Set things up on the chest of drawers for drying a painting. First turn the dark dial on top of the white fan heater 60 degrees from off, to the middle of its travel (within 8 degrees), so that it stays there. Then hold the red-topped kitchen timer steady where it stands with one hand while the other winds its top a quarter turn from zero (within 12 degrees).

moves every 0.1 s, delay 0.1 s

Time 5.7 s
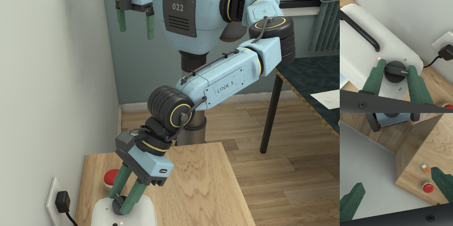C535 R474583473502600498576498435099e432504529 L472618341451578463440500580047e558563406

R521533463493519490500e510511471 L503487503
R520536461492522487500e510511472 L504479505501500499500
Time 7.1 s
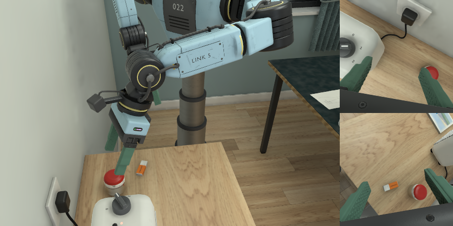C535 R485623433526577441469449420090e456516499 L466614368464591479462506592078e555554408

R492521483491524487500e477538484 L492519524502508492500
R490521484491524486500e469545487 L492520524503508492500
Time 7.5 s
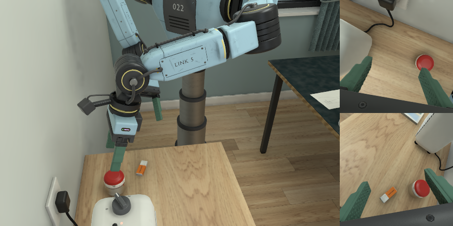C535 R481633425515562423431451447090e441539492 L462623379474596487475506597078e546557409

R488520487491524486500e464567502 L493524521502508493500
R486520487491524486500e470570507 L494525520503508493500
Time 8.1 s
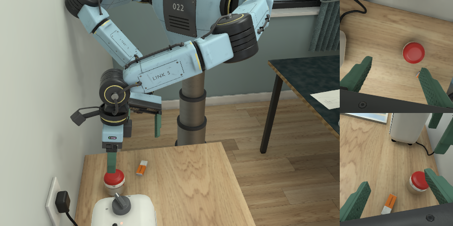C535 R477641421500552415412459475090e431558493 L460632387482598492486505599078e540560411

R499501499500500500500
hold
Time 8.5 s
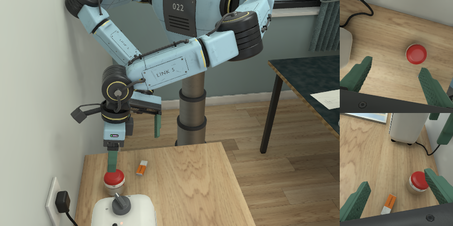C535 R477641420500552414412459475090e432559492 L460632387482598493486505599078e540561411

R504504498498506497500e498517500 L499505503500502499500
R505507496497510495500 L498510505500502498500
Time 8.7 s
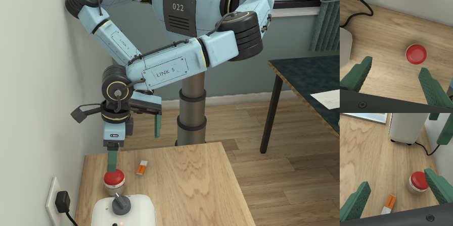C535 R477641420499551414412459477090e432560492 L460633387482598493486505599078e540561411

R506509495495513494500e506533497 L496513507501503497500
R506511495494515493500e509536497 L497516509501504496500
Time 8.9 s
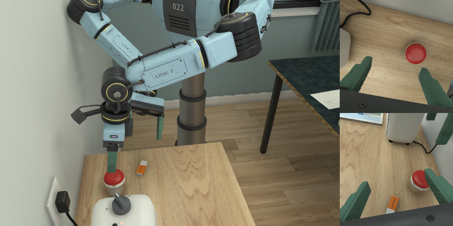C535 R478642420495550413409462484090e432565492 L459634388483598493488505599078e539562411

R503511495494515492500 L498516509501504496500
R501511495495515493500 L497515509501503497500
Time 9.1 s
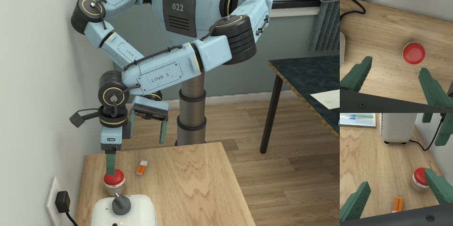C535 R480646418485545412405468499090e435576491 L458639391487599495492504600078e535565413

R497511495495515493500 L497515509501503497500
R494511494494515493500 L497515509501504496500
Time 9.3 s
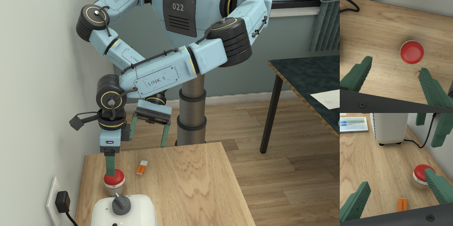C535 R480648417478543413404474511090e438582490 L458642393489599496494504600078e533567414

R491511494494516493500e510528503 L497515509501504496500
R487511495495516493500e505531508 L497516509501504496500
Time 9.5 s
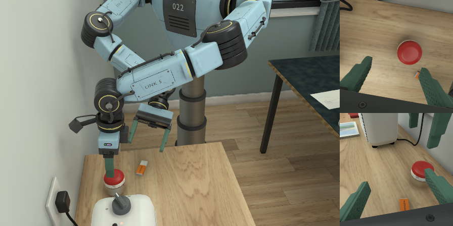C535 R478650415470540414405480524090e440588491 L457646395492600497497503600078e530569415

R483512495495515493500 L498515508501503496500
R478512495494515493500 L497515509501503497500
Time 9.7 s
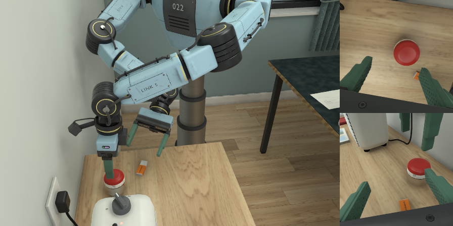C535 R476652415464540416407485533090e441591492 L457648396494600497500502600078e529570416

R476511495494515493500 L497515508501504497500
R478510496496512494500 L498512507501503497500
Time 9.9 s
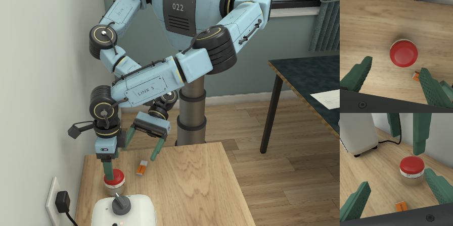C535 R471655414456538419411491544090e442596493 L456652398496600498502502600078e527572418

R483507497497509496500 L498508505501502498500
R490503498498505498500 L499504502
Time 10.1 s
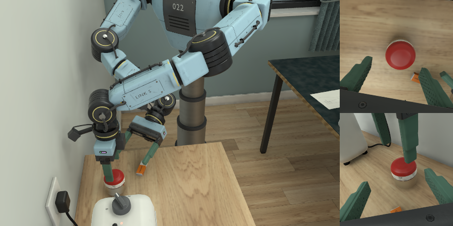C535 R465658412449538423416498554090e443599495 L455655400499600500505500600078e524575420

R497502500 L500502501
hold
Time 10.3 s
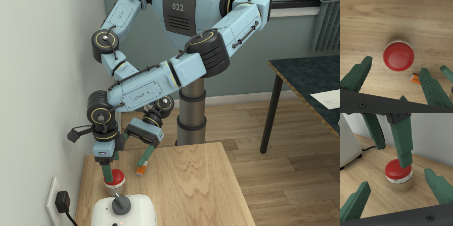C535 R464658412447537424418500557090e443600495 L455656400500600500505500600078e524576420

R500500500
hold
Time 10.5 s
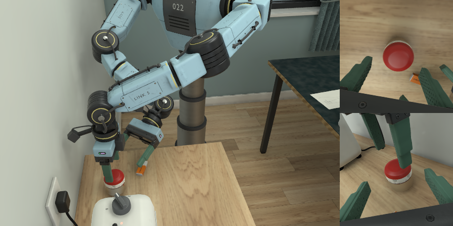C535 R463658412447537424418500557090e443600495 L455656401500600500506500600078e524576420

hold
R499503499500499500500
R496508498500498500500
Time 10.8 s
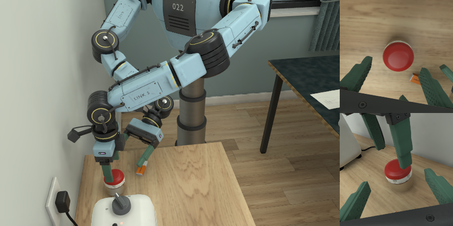C535 R463658412447537424418500557090e443600495 L455656400500600500505500600078e524576420

R492515495500495500500
R490519491500493499500
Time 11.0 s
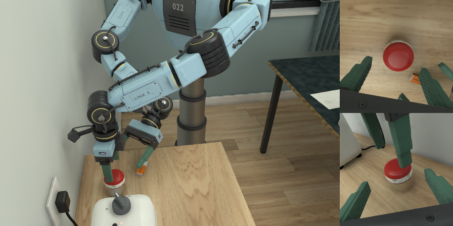C535 R463660412448537423417500555090e443600495 L455656400499600500505500600078e524576420

R488521488500492499500 L500504501
R488522485500490500500 L499510502
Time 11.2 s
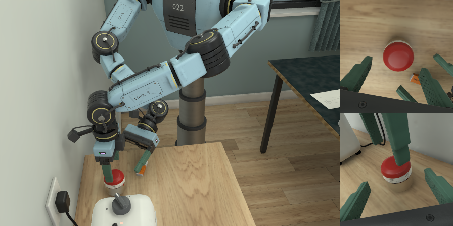C535 R460664410453537420414500551090e442602496 L455656400499600500505500600078e524576420

R489520483500490500500 L498519502
R491516482500491500500 L498524502500500499500e491514510
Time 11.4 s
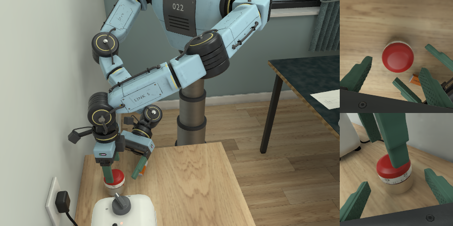C535 R457669406459537417411500545090e442603497 L455658401500600500505500600078e523577421

R495511486500493500500e504508503 L500520502e492511508
R497506492500495500500e502508504 L500513501e496507505
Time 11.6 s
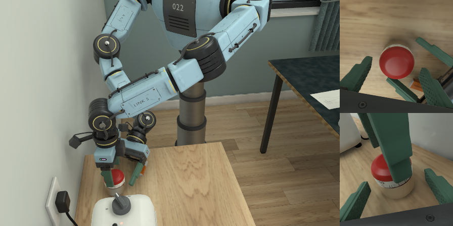C535 R455673401465537414407500537090e443606498 L455664402500600500506500600078e520581424

R498502496e501504503 L500506500
hold
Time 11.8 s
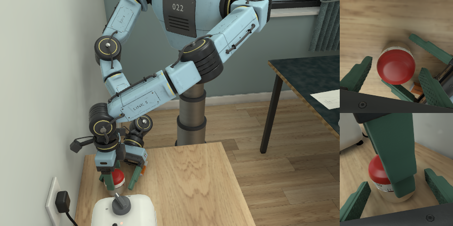C535 R455674400468537413406500535090e444606498 L455666401500600500505500600078e520582424

hold
R501500500500500500460 L500500500500500500463
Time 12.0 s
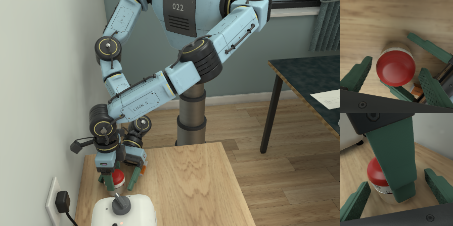C535 R454674400468537413406500534090e444607499 L455666402500600500506500600078e520582424

R500500500500500500460
R500500500500500500460
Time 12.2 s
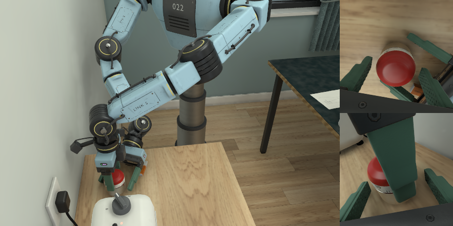C535 R454674400468537413406500534083e444607499 L455667402500600500506500600077e520582424

R500500500500500500472
hold
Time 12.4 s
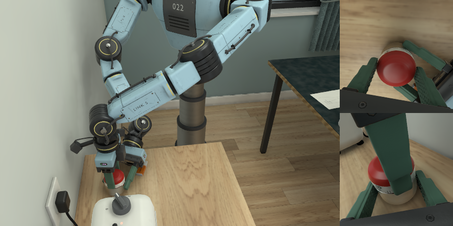C535 R455674400468537413406500534061e444607499 L455666402500600500506500600061e520582424

hold
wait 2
L500500500500509500500
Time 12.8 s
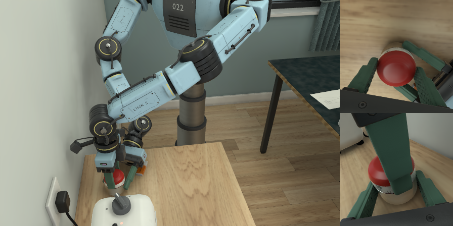C535 R455674400468537413406500534061e444607499 L455666402500600500506500600061e520582424

L500500500500519500500
L500500500500529500500
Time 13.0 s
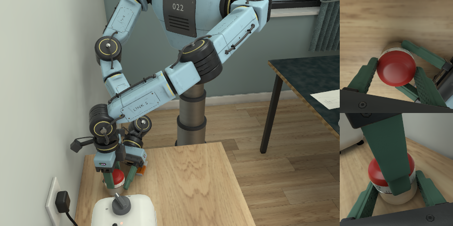C535 R455674400468537413406500534061e444607499 L455666402500600500515500599061e520582424

L500500499500537500500
L500500499500541500500
